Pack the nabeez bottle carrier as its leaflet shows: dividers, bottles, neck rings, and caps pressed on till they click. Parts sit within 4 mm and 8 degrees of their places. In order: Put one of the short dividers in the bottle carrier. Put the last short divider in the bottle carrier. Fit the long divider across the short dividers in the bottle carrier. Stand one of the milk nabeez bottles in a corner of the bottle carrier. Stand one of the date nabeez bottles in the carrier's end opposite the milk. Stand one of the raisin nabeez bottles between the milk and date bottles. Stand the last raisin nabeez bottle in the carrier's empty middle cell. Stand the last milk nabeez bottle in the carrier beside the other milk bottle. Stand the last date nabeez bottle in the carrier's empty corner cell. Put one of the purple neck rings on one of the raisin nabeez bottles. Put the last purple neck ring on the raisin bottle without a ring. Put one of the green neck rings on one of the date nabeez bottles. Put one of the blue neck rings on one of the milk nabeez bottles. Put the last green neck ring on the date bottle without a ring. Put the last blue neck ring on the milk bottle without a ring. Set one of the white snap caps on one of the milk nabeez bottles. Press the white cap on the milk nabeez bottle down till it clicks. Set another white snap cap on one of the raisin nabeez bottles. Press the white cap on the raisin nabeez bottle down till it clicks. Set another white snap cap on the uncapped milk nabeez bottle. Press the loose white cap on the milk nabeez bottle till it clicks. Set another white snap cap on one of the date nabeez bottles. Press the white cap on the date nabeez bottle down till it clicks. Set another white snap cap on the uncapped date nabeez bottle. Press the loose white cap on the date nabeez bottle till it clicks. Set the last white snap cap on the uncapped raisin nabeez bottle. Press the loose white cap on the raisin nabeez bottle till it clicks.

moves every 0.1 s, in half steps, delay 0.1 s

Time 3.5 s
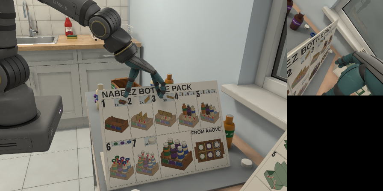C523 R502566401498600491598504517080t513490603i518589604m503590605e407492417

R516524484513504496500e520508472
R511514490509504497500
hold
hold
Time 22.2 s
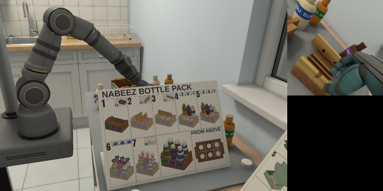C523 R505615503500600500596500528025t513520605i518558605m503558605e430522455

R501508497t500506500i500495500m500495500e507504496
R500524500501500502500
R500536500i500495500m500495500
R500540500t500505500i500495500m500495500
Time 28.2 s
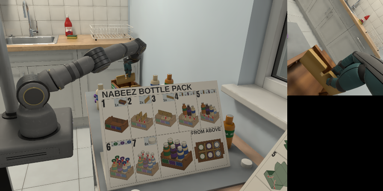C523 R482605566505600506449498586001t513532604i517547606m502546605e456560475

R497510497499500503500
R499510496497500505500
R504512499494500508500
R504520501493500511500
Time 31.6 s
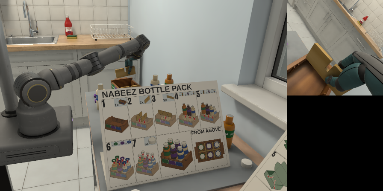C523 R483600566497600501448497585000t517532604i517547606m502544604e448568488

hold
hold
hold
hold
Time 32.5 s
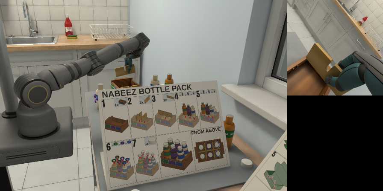C523 R482598565497600502448497585000t517532604i517547606m502544604e448567487

hold
hold
hold
R499504496501498502500
hold
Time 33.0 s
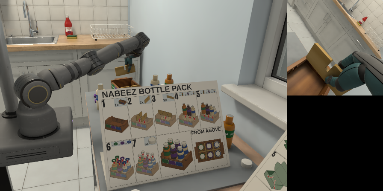C523 R482597565497600502448497586000t517532604i517547606m502544604e448567487

hold
hold
hold
Re494508508
R501498496e486518515 B500501500
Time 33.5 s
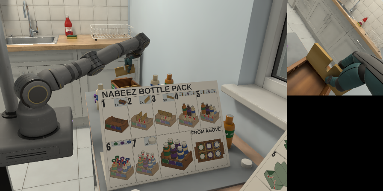C523 R482598565496600502448496585000t517532604i517547606m502544604e448567487

R501498491e482526523 B500503500
R503500489e482526523 B500504500
Re487518517 B500504500
R501500491
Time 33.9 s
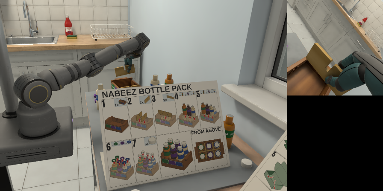C523 R482598565496600502448496585000t517532604i517547606m502544604e446570491

hold
hold
R501498497
hold
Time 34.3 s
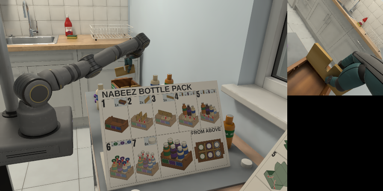C523 R482598565496600502448496585000t517532604i517547606m502544604e444572493

hold
hold
hold
R500496500
R494490506501496497500
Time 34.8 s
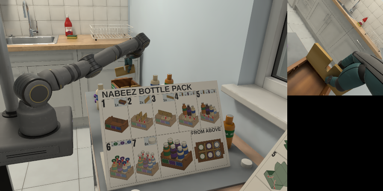C523 R482598565496600502448496585000t517532604i517547606m502544604e445572492

R485482513505492496500
R478478518504488494500e514462479
R478482511505488496500e519446468
R487494500501494497500e525432456
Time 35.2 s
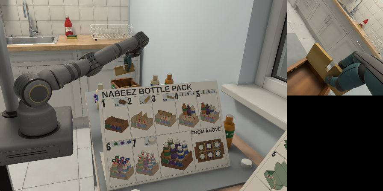C523 R481596567498600503445496583000t517532604i517547606m502544604e445569491

R506510481499504503500e520432453
R519518468496512506500e517440456
R523518467496514508500e510454467
R517510475e506472479
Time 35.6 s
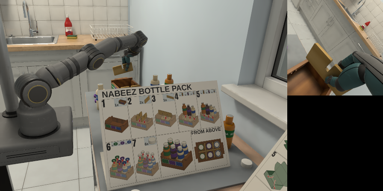C523 R480596566498600503444496583000t517532604i517547606m502544604e449559484

Re501486491
hold
hold
hold
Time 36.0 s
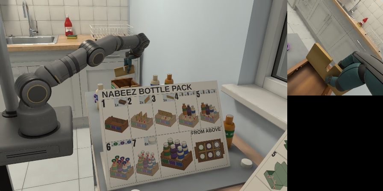C523 R482598563496600502447496585000t517532604i517547606m502544604e449555482

hold
R501498497
R503498495 B500502500
R503500491 B500504500
R504500486 B500506500
R504498482 B500507500
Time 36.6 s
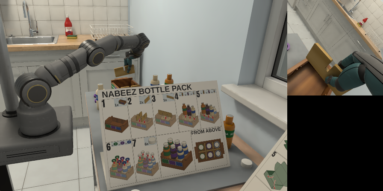C523 R482598564496600502447496585000t517532604i517547606m502544604e449555482

R507498477 B500509500
R506498475 B500510500
R508498472 B500512500
R510498467 B500513500
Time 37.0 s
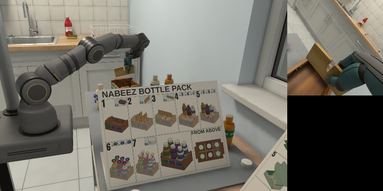C523 R482598564496600502447496585000t517532604i517547606m502544604e449552483

R509498463 B500514500
R510498461 B500515500
R511498458 B500516500
R513498458 B500517500
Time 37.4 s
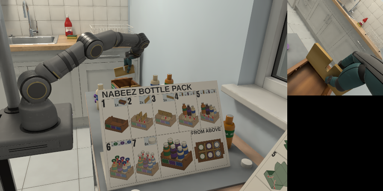C523 R481598564496600502447496585000t517532604i517547606m502544604e448547484

R513500456 B500517500
R515498455 B500518500
R514498453 B500518500
R514498453 B500518500
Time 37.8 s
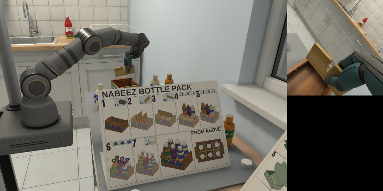C523 R481598564496600502447496585000t517532604i517547606m502544604e446544486

R512498454 B500518500
R512498454 B500518500
R511498456 B500517500
R513498458 B500516500
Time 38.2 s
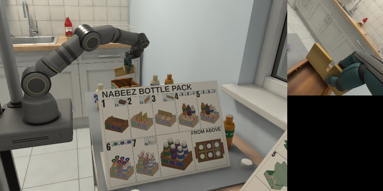C523 R481598564496600502447496585000t517532604i517547606m502544604e444541488

R512498460 B500515500
R511500463 B500514500
R510498465 B500513500
R510498467 B500512500
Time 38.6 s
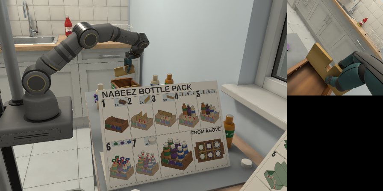C523 R481598564496600502447496585000t517532604i517547606m502544604e443538490

R510498472 B500511500
R508500474 B500509500
R506498479 B500507500
R504498482 B500505500
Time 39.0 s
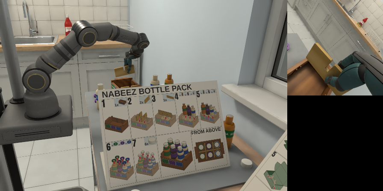C523 R482598564496600502447496585000t517532604i517547606m502544604e441537492

B500504500
R501500491
hold
hold
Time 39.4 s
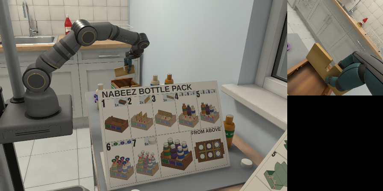C523 R482598563496600502447496585000t517532604i517547606m502544604e441537493

hold
hold
R504510505502490506500
R506524511504482511500
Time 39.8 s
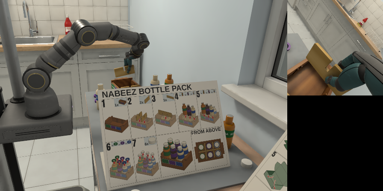C523 R482598563496600502447496585000t517532604i517547606m502544604e441537493

R509544516505472515500
R510556518505472515500
R508556512504478511500
R504548505
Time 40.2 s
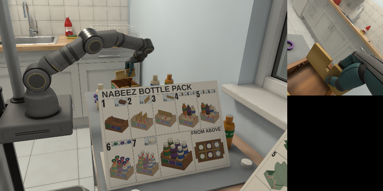C523 R483604565488599504437490577000t517532604i517547606m502544604e446546496

R502530499
hold
hold
hold
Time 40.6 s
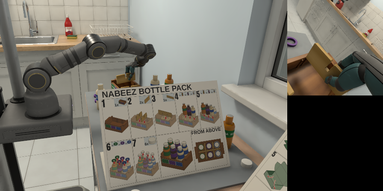C523 R483609566486599504434488575000t517532604i517547606m502544604e449552499

hold
R500508500
R500516500498500501500
R497520499
R497516497
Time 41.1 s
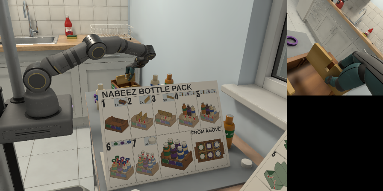C523 R483611566486599503434488575000t517532604i517547606m502544604e449552499

R495512497
R497510497499500503500
R499512498496500508500
R502516499494500513500
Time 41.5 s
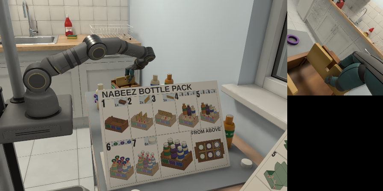C523 R482613566485599503435488575000t517532604i517547606m502544604e449553499

R502514499
hold
R499504498
hold
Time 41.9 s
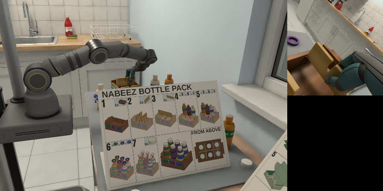C523 R483615566480598500435487575000t517532604i517547606m502544604e451558501

hold
hold
R499514498499500503500
R502528499
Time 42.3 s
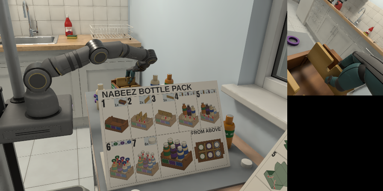C523 R483615566480598500435487575000t517532604i517547606m502544604e451558501

R502542499
R500548500499500503500
R499548498
hold
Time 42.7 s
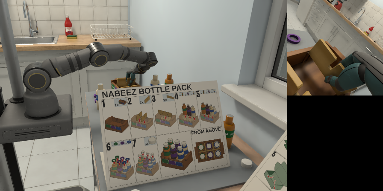C523 R483619566479598500435486575000t519533604i517547606m502544604e451561502

hold
hold
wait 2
Rt500520487
R500498500
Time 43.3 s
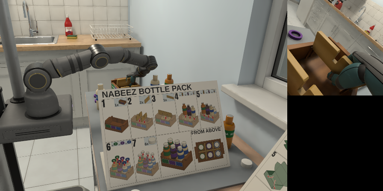C523 R483623566478598499436487575000t519541601i517546605m504536599e452563502

hold
Rt499520487
R500498500t497520487
Rt496521487
Rt495521487
hold
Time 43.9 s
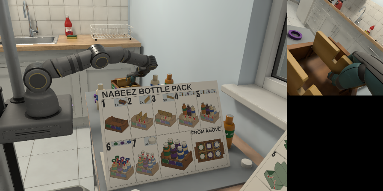C523 R483623566478598499436486575000t518542601i517546606m504536599e452563502

Rt496482504i501505500m499515506
Rt497472504i501513501m498520506
Rt497463503i501514501m499519505
Rt499480501i501512501m501514502
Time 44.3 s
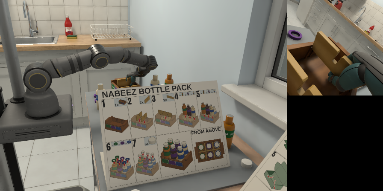C523 R483623566478598499436486575002t513533603i517549605m503546604e452563503

Rt501495499i500506499m501508500
Rt501505500i500502499m501505500
R501490497504504499500
R502474493512514498500t500504501
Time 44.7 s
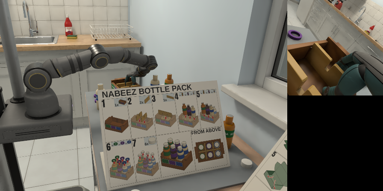C523 R483623566478598499436487575033t512514604i518561606m503560605e452563503

R503458489520522496500
R503448484525530494500t500501500i500499500
R503446484525532494500
R501448485523532494500
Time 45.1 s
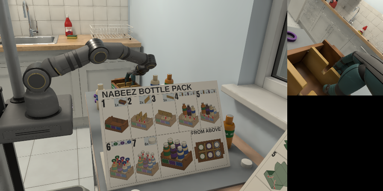C523 R483619565481598509442481580030t512518605i518561606m504560605e451555496

R500454487519528494500
R501464489515522495500
R499476492511514496500
hold
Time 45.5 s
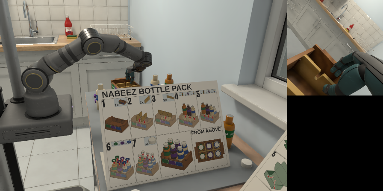C523 R484611564487596523455474585030t512518604i518560606m504560605e448544487

R501494497
hold
hold
hold
R510484486497514499500t500502500i500498500m500498500
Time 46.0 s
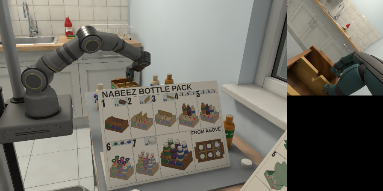C523 R484609564488596526457472586030t512518604i518560606m504560605e447542485

R522472472495528497500t501505499i500496499
R541470451492550496500t500502500i500499500
R554478436491564497500t500505499i500497499
R561488431489570499500t500499500i500501500
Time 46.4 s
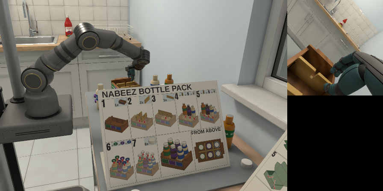C523 R487607560492597525467474591025t513521604i518558605m504559605e444538482

R561494431489570499500
R563500429487574500500t500498501
R566502425487578500500
R571506422486582503500
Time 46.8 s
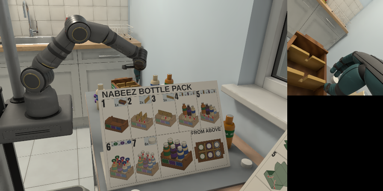C523 R496605550501598521503479598025t513520604i518558605m504558605e438531478

R572508419487584504500
R575510420487584506500
R574512418487584506500
R575514420490584508500
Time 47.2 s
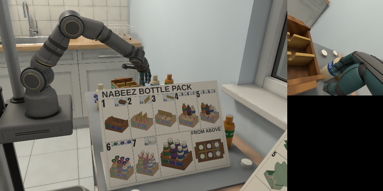C523 R507607537506599511546487588026t513520605i518558605m504558605e433527478

R575516420490584508500
R575520420491584509500
R573524423493582511500
R563530435494568508500
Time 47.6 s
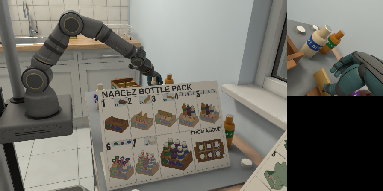C523 R519610524504600504581495559026t513520605i518558605m504558605e432527484

R547532451496552506500
R528526472497530503500
hold
R504506494498506501500
